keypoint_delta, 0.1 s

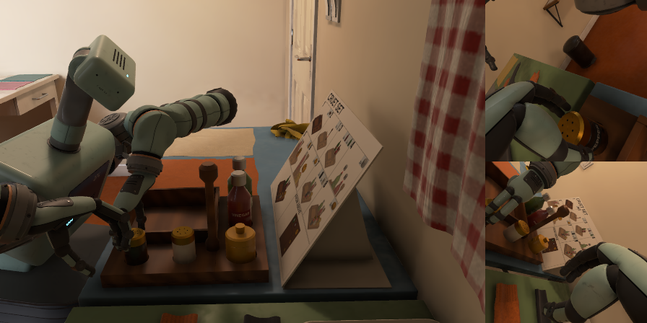R -188 310 461, 40 91 8, 63 -34 70, 40, tips 13 13 104, 18 66 105, 4 65 105. L -212 403 657, 1 100 1, 29 -1 96, 54, tips 13 -6 105, 18 -72 105, 4 -72 105. Base. Camera 482, -1 37 93, 100 2 0

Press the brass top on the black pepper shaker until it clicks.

R500500500503499503497502497t500500500i500500500m500500500 L500497500502500504499500495t500500500i500500500m500500500 B500500500
